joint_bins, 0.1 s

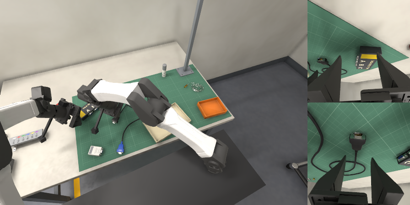R joints 39 63 49 66 119 90, 480 -10 794, 32 -36 -88, 77 64 1, 53. L joints 9 41 93 24 66 -38, 517 185 798, 28 -46 -85, 80 60 -6, 75. Camera 19 -29 1495, 52 -23 -82, -41 -91 0

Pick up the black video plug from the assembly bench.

128 128 130 127 128 128 179 128 129 124 129 128 127 255
